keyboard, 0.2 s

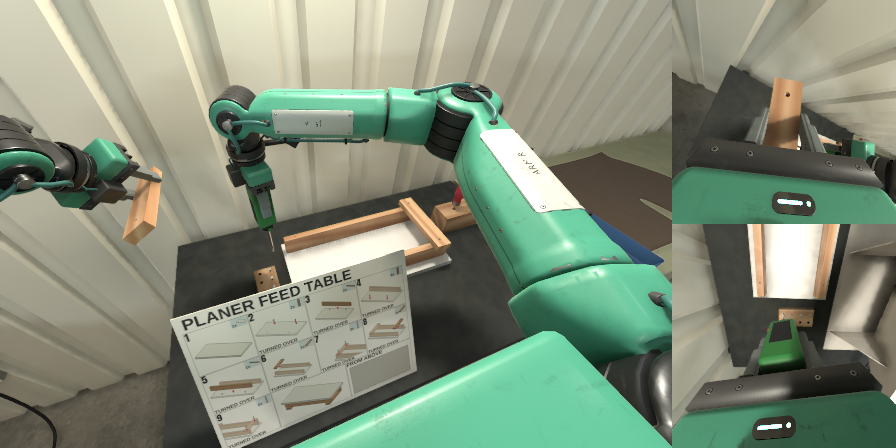R -166 391 452, 1 100 0, 53 -1 -85, 42. L -373 309 414, 7 72 69, 76 -48 43, 43. Base. Head -20 45. Camera 666, 0 71 71, 100 0 0

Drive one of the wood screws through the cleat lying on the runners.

R> a31 f15 s14 q1 x10 L> a14 f5 s7 e2 j8 x10
